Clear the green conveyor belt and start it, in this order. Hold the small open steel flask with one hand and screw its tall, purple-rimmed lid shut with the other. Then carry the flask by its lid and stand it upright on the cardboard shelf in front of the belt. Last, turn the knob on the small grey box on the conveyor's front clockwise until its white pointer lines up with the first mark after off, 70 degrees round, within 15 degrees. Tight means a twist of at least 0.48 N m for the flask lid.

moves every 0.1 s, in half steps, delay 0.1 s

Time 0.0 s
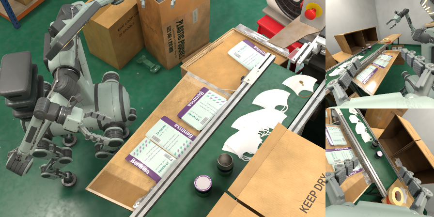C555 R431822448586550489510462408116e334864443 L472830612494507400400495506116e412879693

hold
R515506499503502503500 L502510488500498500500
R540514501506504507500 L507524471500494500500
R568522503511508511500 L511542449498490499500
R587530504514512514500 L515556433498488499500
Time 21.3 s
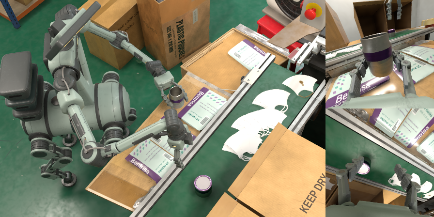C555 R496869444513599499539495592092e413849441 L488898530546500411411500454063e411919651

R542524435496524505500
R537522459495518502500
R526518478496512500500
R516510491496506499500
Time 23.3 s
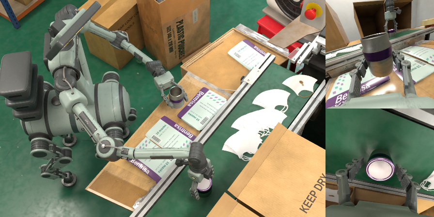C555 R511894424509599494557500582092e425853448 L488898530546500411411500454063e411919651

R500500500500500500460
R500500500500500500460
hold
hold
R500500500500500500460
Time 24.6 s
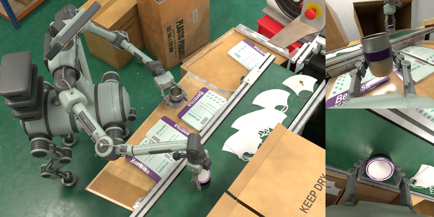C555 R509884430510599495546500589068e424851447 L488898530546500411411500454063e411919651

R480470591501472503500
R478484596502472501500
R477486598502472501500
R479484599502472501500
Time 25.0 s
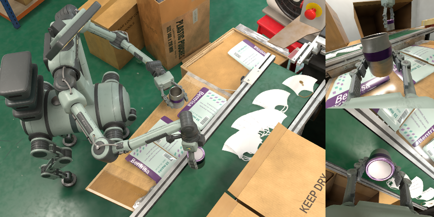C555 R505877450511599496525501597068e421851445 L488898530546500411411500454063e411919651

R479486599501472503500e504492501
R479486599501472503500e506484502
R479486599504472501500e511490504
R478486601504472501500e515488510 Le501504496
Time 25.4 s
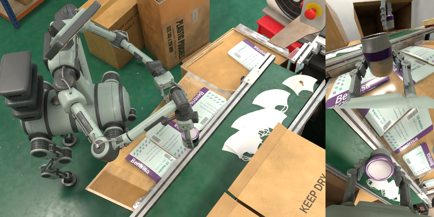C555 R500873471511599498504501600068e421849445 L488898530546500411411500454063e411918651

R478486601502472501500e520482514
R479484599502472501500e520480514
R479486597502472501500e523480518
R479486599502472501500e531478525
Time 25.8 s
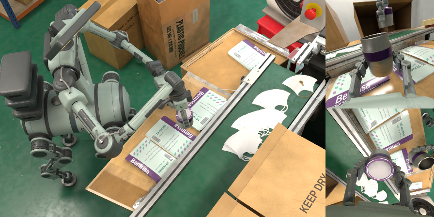C555 R496870493511599502483500598068e425846448 L488898530546500411411500454063e411918651

R479486599502472501500e532476528
R479484599502472501500e533474530
R478484596500474500500e535478533
R479486593500474500500e535474537
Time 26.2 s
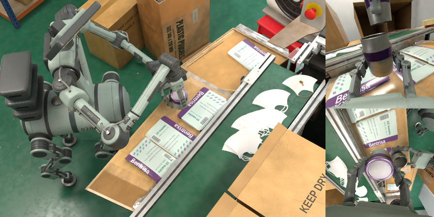C555 R491867515510599504462500592068e432841453 L488898530546500411411500454063e411918651

R483490583502476501500e531476536
R485506565502482501500e522488526
R490524543502488501500
R496532520502494501500
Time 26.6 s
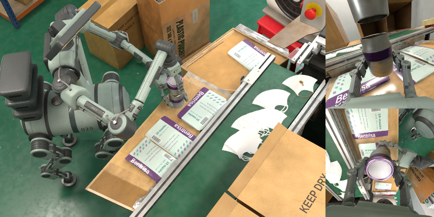C555 R487867532509599505448500585068e439836461 L488898530546500411411500454063e411919651

R498528506
R500518500500500500500
R500506500
hold
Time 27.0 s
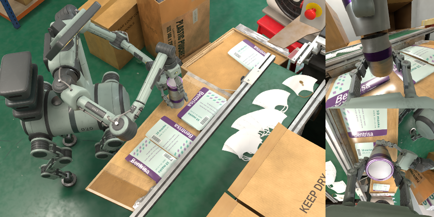C555 R487872533509599506446500584068e439838461 L488898530546500411411500454063e411919651

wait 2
R500500500
R500502500
R500506500
R500510500
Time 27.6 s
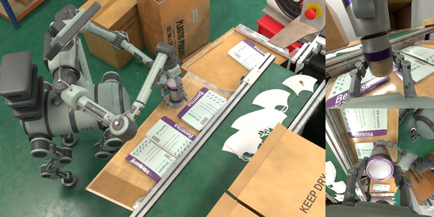C555 R487873533509599506446500584068e439839461 L488898530546500411411500454063e411919651

R500510500
R500510500
R500510500
R500508500
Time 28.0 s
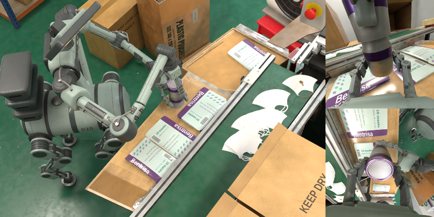C555 R487875533509599506446500584068e439840461 L488898530546500411411500454063e411919651

R500508500
R500510500
R500510500
R500510500
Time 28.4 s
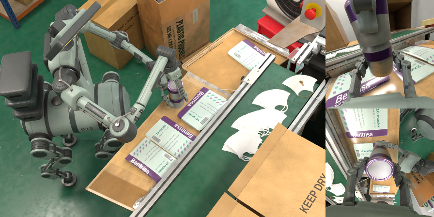C555 R487877533509599506446500584068e439840460 L488898530546500411411500454063e411919651

R500508500
R500506500
hold
hold
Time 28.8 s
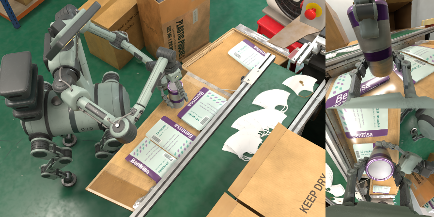C555 R487879533509599506446500584068e439841460 L488898531546500411411500454063e411919651

R500502500500522500500
R500504500500546500500
R500504500500568500500
R501502498500584500500e504488506
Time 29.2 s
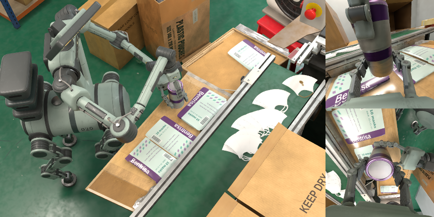C555 R487879533510599503468500595068e439841461 L488898531546500411411499454062e411919651

R499502497500596500500
R499502497500602500500
R498504499500604500500
R498504499500606500500
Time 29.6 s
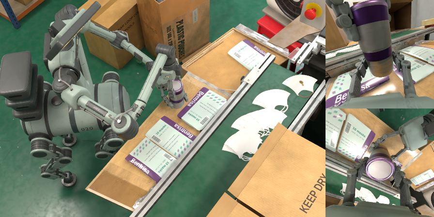C555 R487879533510599496540500592068e441839463 L488898530546499411411499454062e411919651

R498504499502606501500e506472513
R498504499501604503500
R498502499499604502500e506480513
R498504499499604502500
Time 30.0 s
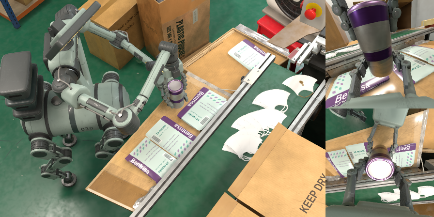C555 R487879533504599491594499535068e443835466 L488898531546500411411499454062e411918651

R496504500500604500500
R496502500500604500500
R497504501501606503500
R497504501501606503500e498492499
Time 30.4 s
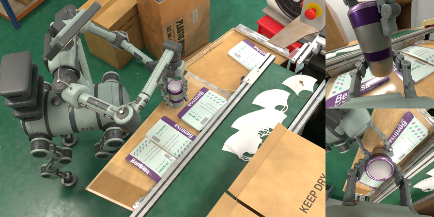C555 R487879533497599490591499457068e444833468 L488898530546500411411499454062e411919651

R497504501501604503500 L500498500501500498500
R497502503502604501500
R499504502502606501500
R499504504502604501500
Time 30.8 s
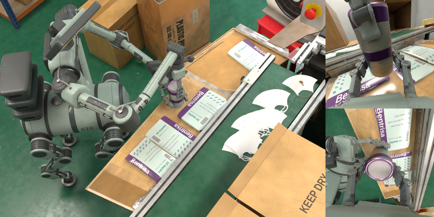C555 R486879533491600496532500405068e443832467 L488898531545500411411500455062e411918651

R499502502502604501500e488494487
R499502502502604501500
R499502502502598501500
R501504503500590500500
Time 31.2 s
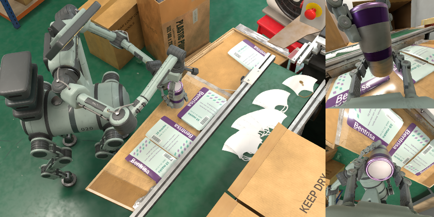C555 R486879533491599505455500410068e440831464 L488898531545500411411500455062e411918651

R501504503499578502500
R501504503502566501500
R500504500500552500500
R501504498500538500500
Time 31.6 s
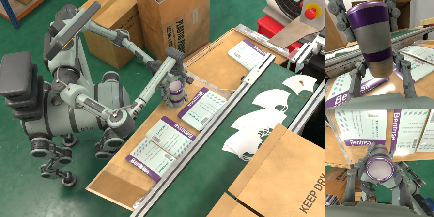C555 R486879534494599509416500445068e438831462 L488898530544500410410500456062e412917652

R503504499501524498500
hold
hold
L501498503500494500533
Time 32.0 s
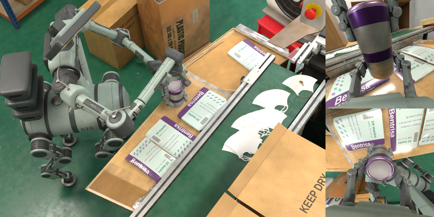C555 R486879534495599510410500456068e438831461 L488898530544500410410500456061e413916653

R501504496498504499500
hold
hold
hold
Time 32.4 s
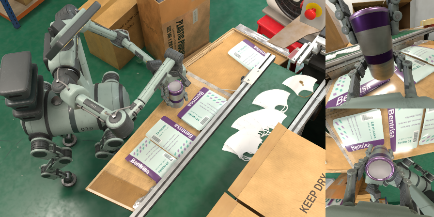C555 R486880533495599510410500457068e438831461 L488897530545500411411500455070e412917652

L500506500
hold
L500502500
L499502504
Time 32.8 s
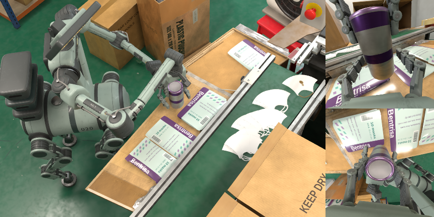C555 R486880533495599510410500457068e438831461 L488898530546500411411500454096e411919651

L488500521
L478500545
L473502569
L478502584497500501500
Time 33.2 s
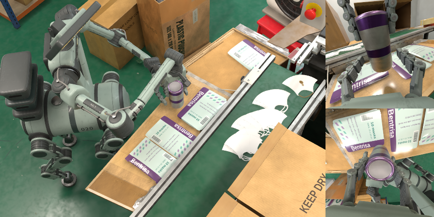C555 R486880534495599510410500457068e438831461 L485898537546501411411500454096e408919655

L513504582495496509500e492460581
Re497492501 L551506573492490514500e508462552
L575508561489486517500e515470527
R502498505 L584510554489486517500e517484507
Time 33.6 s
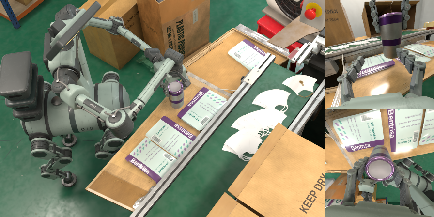C555 R486880534495599510410500457068e437830461 L491899555551500414414491450096e405912671

R510504525 L587510551489488517500
R515512551 L587510551489488517500
R520520576 L587510553489486517500
R524528587 L586510550487486516500
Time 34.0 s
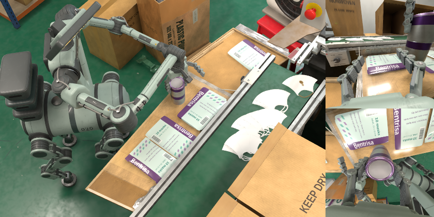C555 R489882541495599509410500457068e441830465 L510901566558500419421475444096e408911670

R519542572 L587512551488486515500
R512554547 L586512550488486515500
R506550524 L586510550488486515500
R503538508 L586514549485486516460
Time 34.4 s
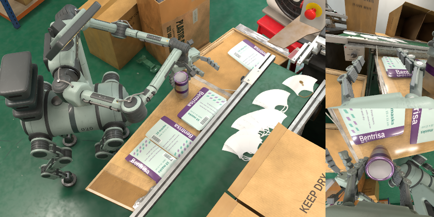C555 R493892555495599509410500457068e450832477 L529903577566500425431461440096e413912663

R500520500 L585528541485484516500
L578544530485482516500
R500498500 L563554516485484516500
L546558503487486512500
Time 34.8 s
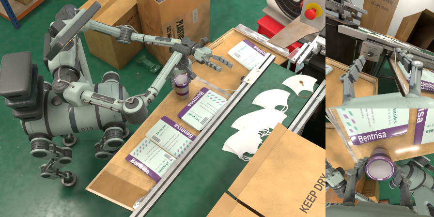C555 R493896556495599510410500457068e450835477 L547911585574500432443446438086e420911652

L529548496491490507500
L516534493495494507500
L506518496
L503506497
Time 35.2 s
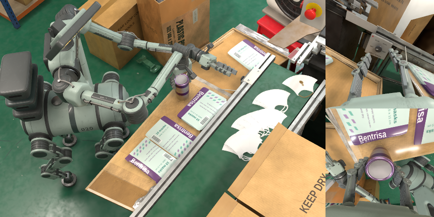C555 R493896556495599510410500457068e450835478 L553920585577500436450438439056e422912641

L503502499500498500500
hold
hold
hold
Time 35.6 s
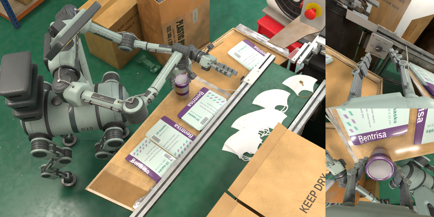C555 R493896556495599510410500457068e450835478 L553920584578500437450438439056e422913640

hold
R500502500
R500506500
R500508500
R500508500
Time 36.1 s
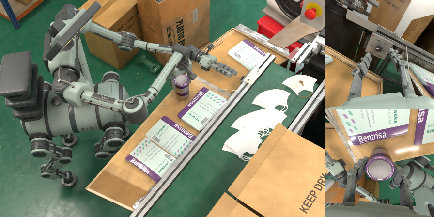C555 R493897556495599510410500457068e451835478 L553920584578500437450438439056e422913640

R500508500
R500500500
hold
hold
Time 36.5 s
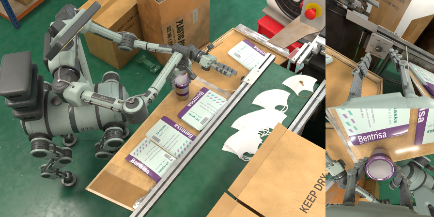C555 R493898556495599509410500457068e451835478 L553920584578500437450438439056e422912640

hold
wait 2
R500500500500500500528 L503500499
L517500489
L532498478
